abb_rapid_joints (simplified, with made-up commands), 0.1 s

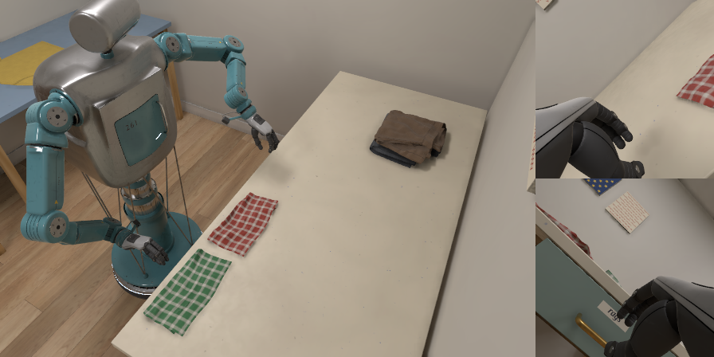R joints 32 43 -113 91 -70 -94 137, 353 -241 723, 77 0 -64, 64 -1 77, 34, tips 15 23 124, 21 71 125, 4 71 126. L joints 41 69 -59 129 18 -62 71, 456 281 889, 17 0 -99, -99 0 -17, 29, tips 15 -25 124, 21 -69 125, 4 -69 126. Torso joints 311. Base. Camera 1034 -691 1852, -36 61 -71, 86 51 0
T_ROB_R: MoveAbsJ [32.2,43.0,-113.2,91.2,-69.7,-93.5,136.8], v10, fine, tool0;
T_ROB_R: g_MoveTo 33.7;
T_ROB_R: Set_thumb [14.9,22.6,124.2];
T_ROB_R: Set_index [21.2,71.4,125.4];
T_ROB_R: Set_middle [3.8,71.3,125.6];
T_ROB_L: MoveAbsJ [40.6,69.1,-59.4,129.5,17.6,-61.6,70.7], v10, fine, tool0;
T_ROB_L: g_MoveTo 29.5;
T_ROB_L: Set_thumb [14.9,-24.9,124.2];
T_ROB_L: Set_index [20.7,-69.3,125.3];
T_ROB_L: Set_middle [4.1,-69.4,125.6];
Set_torso [310.6];
Set_base [0.0,0.0,0.0];

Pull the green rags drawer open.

T_ROB_R: MoveAbsJ [32.3,42.9,-113.1,90.7,-69.6,-93.2,137.1], v20, fine, tool0;
T_ROB_R: g_MoveTo 32.7;
T_ROB_R: Set_thumb [14.9,23.6,124.2];
T_ROB_R: Set_index [21.2,71.1,125.4];
T_ROB_R: Set_middle [3.8,70.3,125.6];
T_ROB_L: g_MoveTo 29.4;
T_ROB_L: Set_index [20.7,-69.5,125.5];
T_ROB_L: Set_middle [4.1,-69.3,125.6];
Set_base [0.0,-0.2,0.0];
